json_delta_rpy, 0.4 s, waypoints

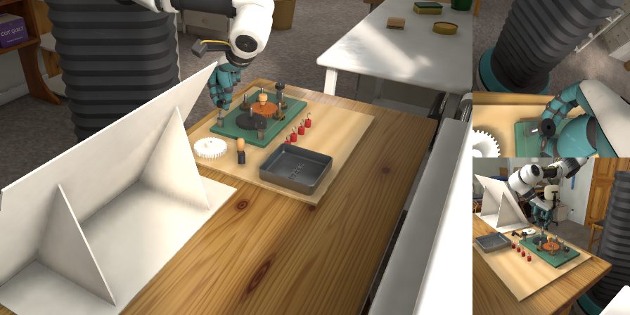R 305 -495 87, 0 -1 -100, -41 91 -1, 17, tips 14 31 124, 24 64 125, 6 62 125, -10 43 56, -22 42 51. Base. Camera 305 -1421 550, 3 83 -56, 100 -3 1

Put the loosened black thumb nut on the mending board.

{"arm": {"position": {"x": 38.1, "y": 8.3, "z": 5.7}, "rotation": {"roll": 0.4, "pitch": 0.2, "yaw": -18.1}, "grip": 0.02, "thumb": {"thumb_x": 2.0, "thumb_y": 9.9, "thumb_z": -3.0}, "index": {"index_x": -1.0, "index_y": -7.5, "index_z": -2.0}, "middle": {"middle_x": 0.1, "middle_y": -3.0, "middle_z": -1.3}, "ring": {"ring_x": 0.3, "ring_y": -0.3, "ring_z": 0.1}, "little": {"little_x": 0.6, "little_y": -0.8, "little_z": 0.3}}, "base": {"forward": 0.0, "left": -0.2, "turn_left": 0.0}}
